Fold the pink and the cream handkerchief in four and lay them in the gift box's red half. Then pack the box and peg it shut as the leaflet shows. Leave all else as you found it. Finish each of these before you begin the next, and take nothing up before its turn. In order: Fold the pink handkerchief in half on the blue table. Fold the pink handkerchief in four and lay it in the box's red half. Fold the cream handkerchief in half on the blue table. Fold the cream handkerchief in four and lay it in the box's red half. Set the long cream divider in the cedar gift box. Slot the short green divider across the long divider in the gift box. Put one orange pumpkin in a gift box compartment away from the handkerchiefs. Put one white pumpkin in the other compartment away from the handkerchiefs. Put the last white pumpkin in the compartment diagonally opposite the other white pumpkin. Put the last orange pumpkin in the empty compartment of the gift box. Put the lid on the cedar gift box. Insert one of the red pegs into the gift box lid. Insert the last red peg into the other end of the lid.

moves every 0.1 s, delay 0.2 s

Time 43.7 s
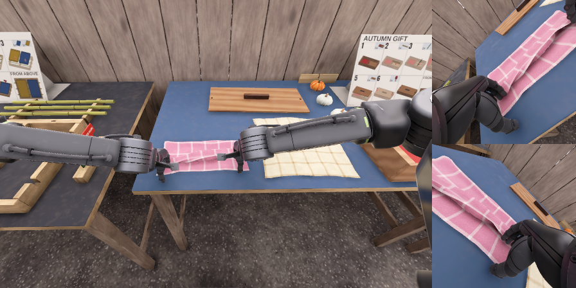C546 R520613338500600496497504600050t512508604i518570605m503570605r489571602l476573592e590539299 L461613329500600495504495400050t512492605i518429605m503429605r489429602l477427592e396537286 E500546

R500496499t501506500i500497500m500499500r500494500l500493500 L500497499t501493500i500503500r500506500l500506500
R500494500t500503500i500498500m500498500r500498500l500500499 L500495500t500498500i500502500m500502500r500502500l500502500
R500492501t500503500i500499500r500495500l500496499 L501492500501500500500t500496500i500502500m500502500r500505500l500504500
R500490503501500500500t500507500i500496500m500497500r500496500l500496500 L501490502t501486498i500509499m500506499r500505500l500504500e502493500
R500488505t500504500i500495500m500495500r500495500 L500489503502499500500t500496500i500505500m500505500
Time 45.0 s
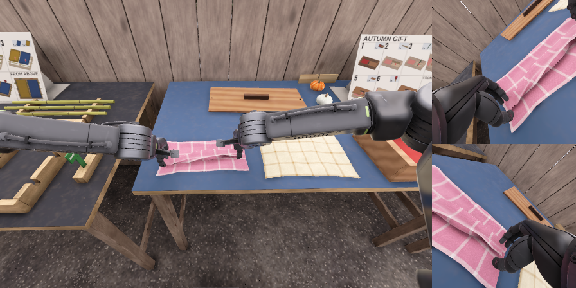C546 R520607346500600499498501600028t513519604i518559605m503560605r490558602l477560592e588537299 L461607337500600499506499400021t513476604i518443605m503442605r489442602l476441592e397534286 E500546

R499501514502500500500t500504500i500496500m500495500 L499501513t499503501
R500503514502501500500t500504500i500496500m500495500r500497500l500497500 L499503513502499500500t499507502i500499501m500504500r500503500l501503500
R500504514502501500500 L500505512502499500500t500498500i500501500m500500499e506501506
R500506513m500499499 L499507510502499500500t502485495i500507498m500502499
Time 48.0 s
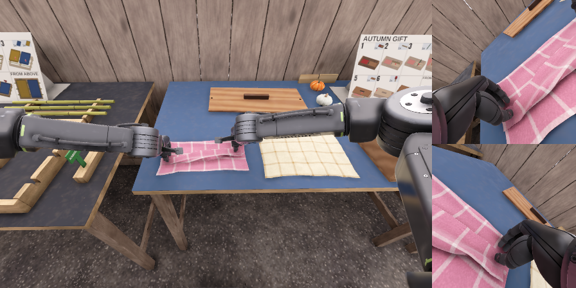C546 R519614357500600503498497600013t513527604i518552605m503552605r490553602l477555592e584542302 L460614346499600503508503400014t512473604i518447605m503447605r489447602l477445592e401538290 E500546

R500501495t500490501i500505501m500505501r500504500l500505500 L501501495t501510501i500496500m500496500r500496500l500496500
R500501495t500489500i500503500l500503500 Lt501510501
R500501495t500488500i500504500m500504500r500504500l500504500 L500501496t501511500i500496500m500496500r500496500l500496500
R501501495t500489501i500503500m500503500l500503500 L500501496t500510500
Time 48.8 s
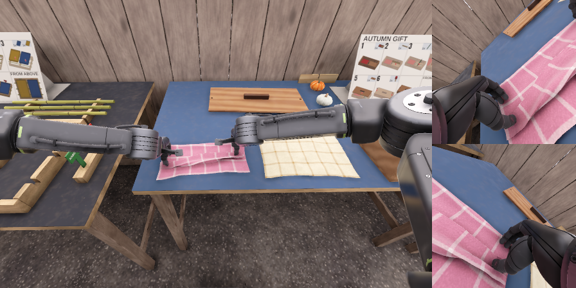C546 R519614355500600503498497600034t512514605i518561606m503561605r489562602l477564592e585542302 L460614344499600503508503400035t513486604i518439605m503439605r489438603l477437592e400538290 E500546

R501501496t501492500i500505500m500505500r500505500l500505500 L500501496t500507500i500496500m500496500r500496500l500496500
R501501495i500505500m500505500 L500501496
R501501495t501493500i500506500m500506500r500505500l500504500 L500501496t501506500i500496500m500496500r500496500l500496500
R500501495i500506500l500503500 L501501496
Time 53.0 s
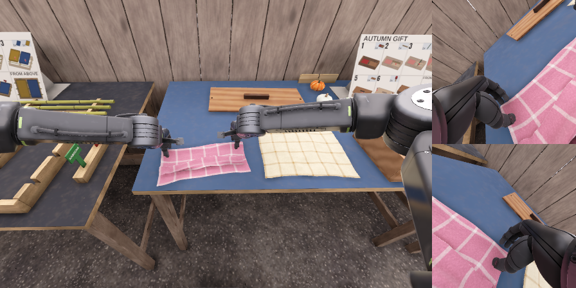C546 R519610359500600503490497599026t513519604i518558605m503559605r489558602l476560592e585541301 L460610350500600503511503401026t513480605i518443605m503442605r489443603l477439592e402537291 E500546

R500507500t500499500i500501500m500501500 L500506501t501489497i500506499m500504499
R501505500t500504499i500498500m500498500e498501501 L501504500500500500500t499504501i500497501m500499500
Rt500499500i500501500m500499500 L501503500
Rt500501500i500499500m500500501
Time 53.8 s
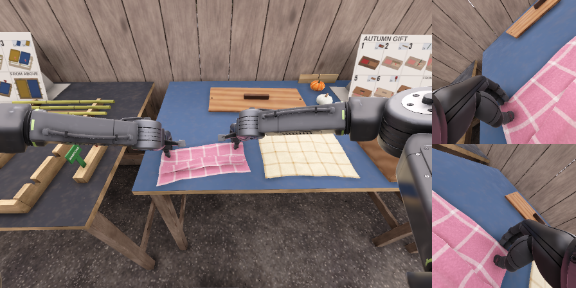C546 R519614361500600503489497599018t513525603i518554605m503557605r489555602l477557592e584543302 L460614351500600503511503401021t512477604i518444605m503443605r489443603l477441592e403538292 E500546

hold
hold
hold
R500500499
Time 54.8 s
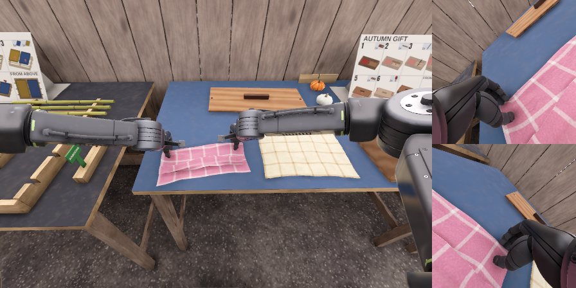C546 R519614360500600503489497599021t513522605i518556605m503556605r489557602l477558592e584543302 L460614351500600503511503401022t512478604i518444605m503443605r489443603l477441592e403539292 E500546

Rt500499500
Rt500501500i500499500m500499500r500498500l500499500 L500502499i500501500r500503500l500503500
Lt501496499i500503499m500501500r500506500l500506500
R500502499 Lt501491498i500506498m500502499
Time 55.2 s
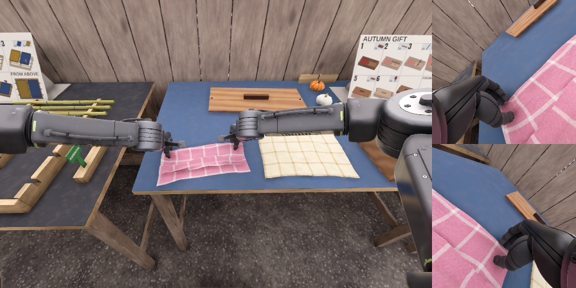C546 R519614361500600503489497599021t513523604i518556605m503556605r489557602l477558592e584543302 L460614352500600503511503401021t512477604i518444605m503443605r489443603l477441592e403539293 E500546

Lt501490497i500506498m500503499
Ri500499500r500497500l500497500 L500501500t501492498
Rt501506499i500497499m500498500r500494500l500494500 Ll500501500
Rt501510497i500494498m500497499 L500501500i500501500m500502500l500502500
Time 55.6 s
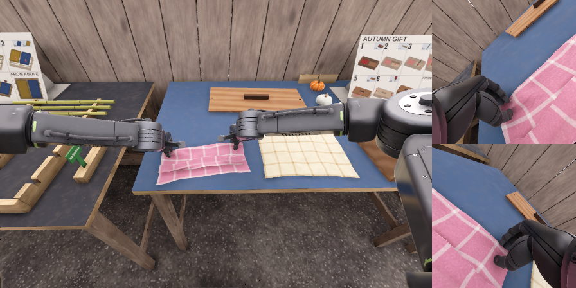C546 R519614361500600503489497599020t512523604i518555605m503556605r489555602l477558592e584543302 L460615352500600503511503401010t513469602i518449604m503445604r489449603l477447592e403539293 E500546

Rt501512497i500494498m500497499l500496500 Lt500498500r500501500
R501501499 L500501499i500501500
Li500501500
R501500499t500502500m500499500r500499500l500499500 Lr500501500l500501500
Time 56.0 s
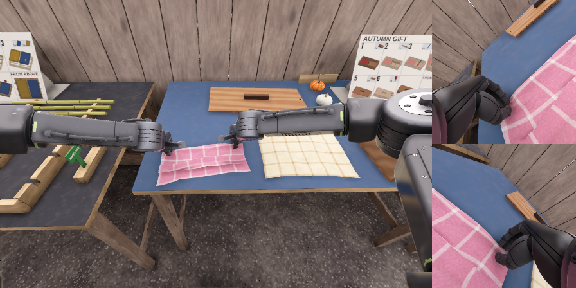C546 R519615361500600503489497599006t513532602i518550604m503553604r489550602l477552592e584543302 L460615352500600503511503401005t513466601i518451603m503447604r489450603l476448592e403539292 E500546

R500501499t500499500i500499500 L500502499m500501501
Rt500497501i500500501r500498500l500498500 Lt500502501i500500501r500501500
R500502499t500496501m500500501 Lt500503501i500499501m500500501
Rt500496502i500501501 Lt500504502r500501500l500501500
Rt500496502 L500502499t500504502i500498501r500502500
Lt500500501i500500501m500501501
Rt499495501i500501500r500502500l500502500 L500502499i500501500l501501500
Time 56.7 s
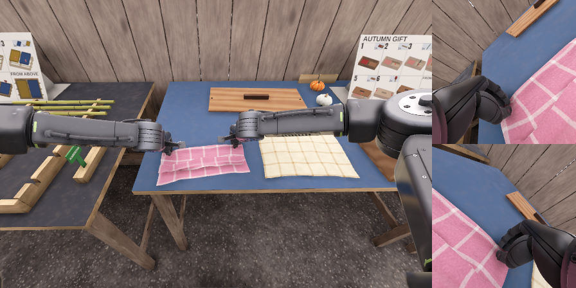C546 R519615361500600504489496599006t513532603i518550605m503552605r489547602l477549592e584544302 L460615352500600504511504401005t513467603i518452604m503448604r489452603l476450592e403539293 E500546

Rt499495502m500499501r500504500l500504500 L500502499t500496499i500503500m500503500r500501500l501502500
R500501500t499494502 Lr500502500
Rt499495501i500501500m500501500r500500499l501500500 Lt500495498i500503499m500503499l500502500
R501502499t500501500i500498500m500499500r500496500l500496500 Lt500496499i500503499m500503500l500502500
Rt501506498i500495499m500498499r500495500 L500501499t500498499m500502500r500501500
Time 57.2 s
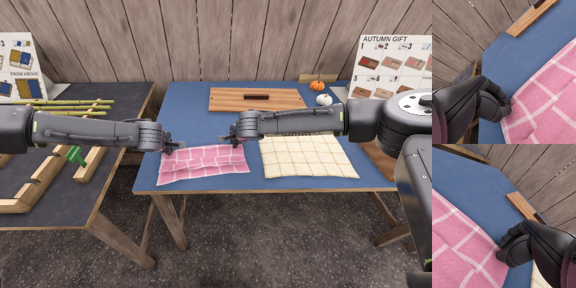C546 R519615361500600504489496599007t513531603i518551605m503551605r489551602l477552592e584544302 L460615352500600504511504401000t513464602i518454604m503450604r489454603l477452592e403539293 E500546

Rt501509497i499494498m500497499 Li500501500
Lt501497499i499502499m500501500r500501500l500501500
R500501499t500506498 L500502499i499503499
R500501499i500497499 Lt501496499
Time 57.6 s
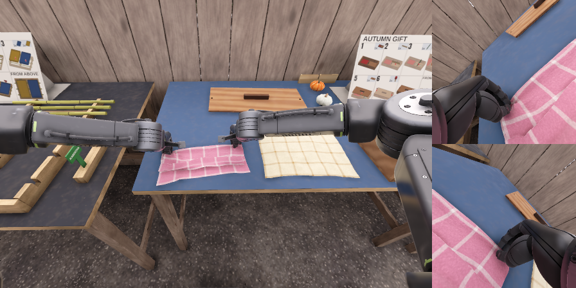C546 R519615361500600503489497599001t513535602i517549604m503549604r489546602l476548592e584544302 L460615352500600504511503401000t513463602i518455604m503452604r489455603l477454592e403539292 E500546

hold
Rl500499500 L500501498
R501502499i500496499 Lm500501500
L500502499r500501500
hold
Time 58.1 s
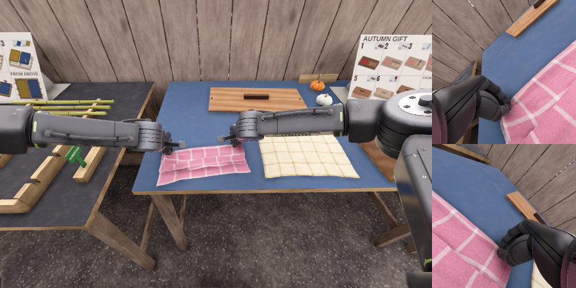C546 R519615361500600504489496599000t513536602i517549604m503549604r489546602l476548592e584544302 L460615352500600504511504401000t513463602i517455604m503452604r489456603l477454592e403539292 E500546

hold
Rm500499500
Ll500501500
Lt501497499
hold
L500501499
hold
L500502499
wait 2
R500500499 L500500499
R500498499 L500498499
R500494499 L500493499
R501489500501501500500r500499500 L500488499501501500500
R501484500502501500500t501504499 L500482500502501500500i500504499
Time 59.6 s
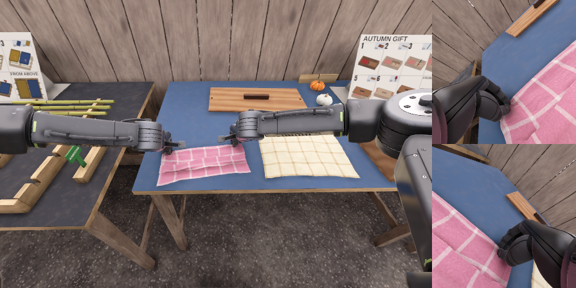C546 R519614361500600503489497599000t513537602i518548604m503548604r489546602l476547592e584543302 L460614352500600503511503401000t512462602i517455604m503453604r489457603l477455592e403539292 E500546

R501481500502502500500 L500479501502502500500
R500482501 L500481503t500503502i501501501m500502501r500505500l500505500
Ri500496499m500499500l500499500 L500488502501501500500t500503503i500502501
R500495500501500500500 Lt500502502i500503500m500503501r500500499l500500499
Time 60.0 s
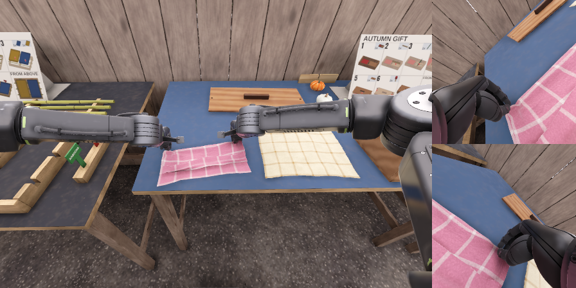C546 R519608361500600505491495599000t513537602i518548604m503548604r489545602l476547592e585541301 L460607352500600505510505401000t512464603i518455605m503454604r489459603l476457592e401536290 E500546

Rt501504499 Lt501498501m500504501
Rt501505499m500499500r500499500 Lt501496499i500503499m500501500l500497500
Ri500497499m500499500l501499500 Lt502491497i500506498m500502499
Rm500499500r500499500 Lt501495498i500504499m500501499
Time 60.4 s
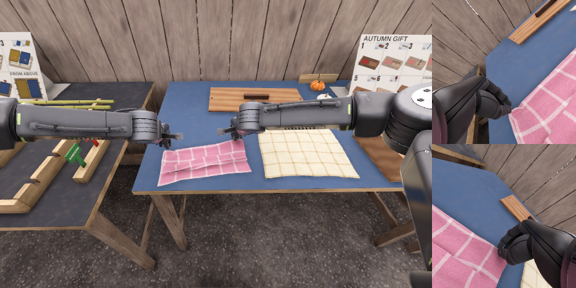C546 R519607361500600506491494599000t513539602i518547604m503547604r489544602l477546592e585540301 L460607352500600506509506401000t512463604i518457605m503457605r489458602l477456592e401536290 E500546

Rt500496502i500500501m500498501r500496500l500496500
Rt500492502i500502501m500502501r500502500l499499500 Li499504499
R500499499t500492502r500506500l500504500 Lt501498500i499502500m500499500r500499501l500499500
Rt500494501m500503500l500506500 L501499498t501501500i499500500r500498500l500497500
R500498498t500494500i500504500m500504500r500507500l500508500 L501499496t501508500i500494499m500492500r500493500l500492500
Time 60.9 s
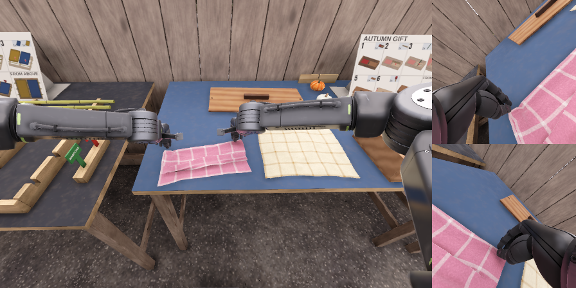C546 R519608361500600506491494599002t513533604i518548605m503548605r489545602l476545592e585540301 L460607352500600506509506401000t512464604i518456606m503457605r489457602l477456592e401536290 E500546

R500498496t500497500i500502500m500502500r500503500l500505500 L501499495t501502500i500496500m500499500r500498500l500497500
R500499495t500494500i500506500m500506500r500506500l500506500 L501500494t501506500i500493499m500495500r500494500l500495500
R500500495499499500500t500497500i500502500m500502500r500502500l501503500 L501500493500499500500t500502500i500497500m500499500r500498500l500498500
R501502496t500493500i500506500m500507500r500507500l500507500 L502501493t500507500i500493500m500492500r500492500l500494500
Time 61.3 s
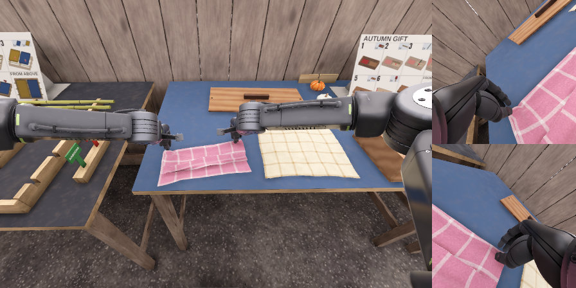C546 R519607360500600506491494599011t513528604i518551605m503551605r489552602l476553592e585540301 L460607351500600506509506401004t513468604i518452606m503453605r489453602l476451592e401536290 E500546

R501503497t500498500i500502500m500502500r500502500l500503500 L502501493499499500500t500502500i500498500m500498500r500498500l500498500
R501504498t500493500i500507500m500507500r500507500l500507500 L502502493t500507500i500494500m500493500r500493500l500493500
R500504498500499501500t500498500i500502500m500502500r500502500l500502500 L501502493499499501500t500502500i500499500m500499500r500498500l500498500
R500504499t500493500i500507500m500507500r500507500l500507500 L501503493t500507500i500493500m500493500r500493500l501493500
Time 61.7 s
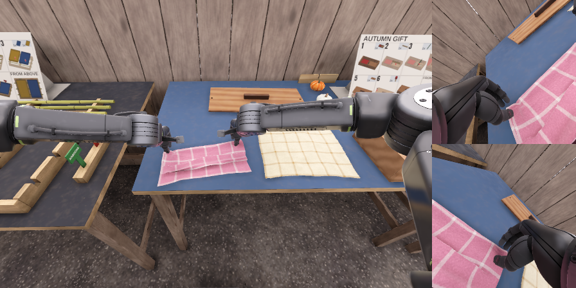C546 R519608359500600505490495599021t513523604i518556605m503557605r489557602l477558592e586541301 L461607349500600505510505401014t513474604i518448605m503447605r489447602l476446592e401536290 E500546

R500504499t500498500i500502500m500501500r500501500l500502500 L501504493t500502500i500498500m500499500r500499500l501498500
R501505499499500500500t500493500i500507500m500506500r500506500l500507500 L502505494t500507500i500493500m500493500r500494500l500493500
R500505498 L501505495t500502500i500499500m500499500r500499500l500498500
R500505498 L501506496t500507500i500494500m500493500r500493500l500493500
